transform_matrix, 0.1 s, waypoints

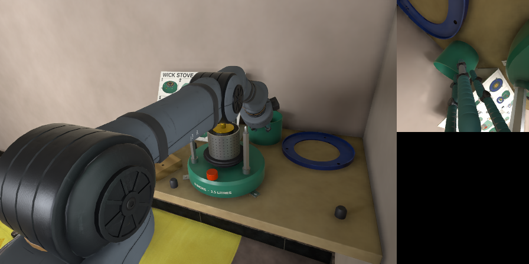R 939 51 92, 72 7 -69, -69 -6 -73, 37. Base. Camera 117 -145 523, 77 45 -46, 45 -89 -11
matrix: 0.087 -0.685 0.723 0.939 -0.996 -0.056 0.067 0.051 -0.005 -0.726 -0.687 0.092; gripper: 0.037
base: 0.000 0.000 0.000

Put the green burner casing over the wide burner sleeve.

matrix: 0.095 -0.703 0.705 0.937 -0.995 -0.064 0.070 0.051 -0.004 -0.709 -0.706 0.090; gripper: 0.030
